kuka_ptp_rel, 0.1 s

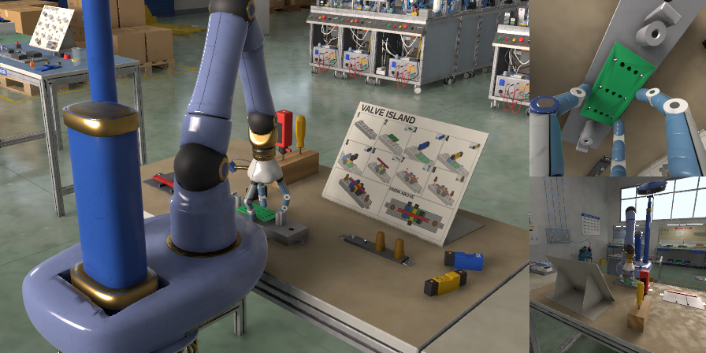R joints -22 22 -1 134 -3 20 25, 377 121 43, 7 0 -100, 100 -1 7, 67, tips 0 -50 147, 31 20 149, -31 21 148. Torso joints 577. Base. Camera -710 -935 716, 67 65 -36, 70 -71 0

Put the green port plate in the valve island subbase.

GRIP(71.3)
SET_thumb({thumb_x 0.0, thumb_y -7.5, thumb_z 0.1})
SET_index({index_x 3.9, index_y 4.2, index_z 0.7})
SET_middle({middle_x -4.0, middle_y 4.2, middle_z 0.7})
